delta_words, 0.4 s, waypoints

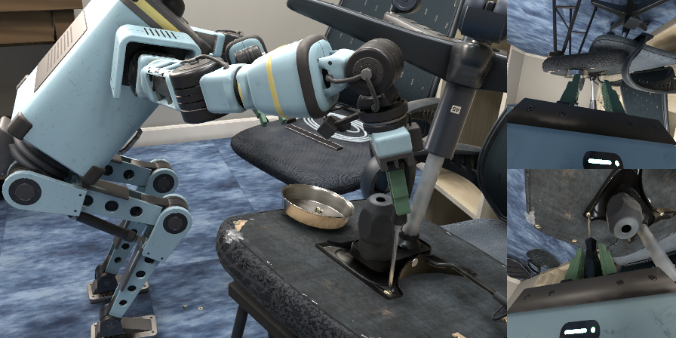R 228 420 742, 26 95 -14, 7 13 99, 27. L 57 522 1332, 29 50 -82, 94 0 34, 40. Camera 1227, 1 44 90, 100 -1 0

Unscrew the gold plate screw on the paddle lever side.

R left 1 near 4 tipaway 1 cw 43 tipright 5 close 27 L right 0
